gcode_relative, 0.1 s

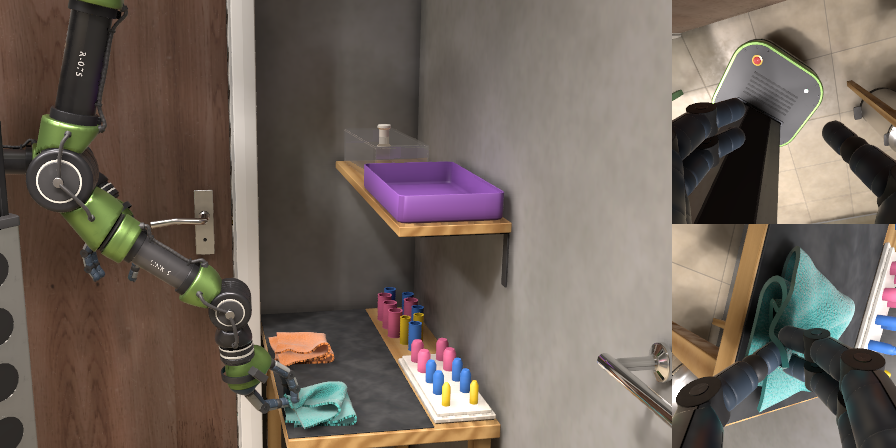R 303 -356 785, 71 -18 -68, 66 -17 73, 0, tips 0 -7 146, 12 5 147, -12 5 148. L 258 61 955, 0 0 -100, 45 -89 0, 56, tips 0 37 145, 12 -36 147, -12 -36 146. Base. Camera -812 -1319 1480, 77 59 -24, 61 -79 0

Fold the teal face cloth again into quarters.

T1 G91 G1 X2.3 Y2.8 Z-1.6 A0.0 B0.0 C-0.9 S0.1
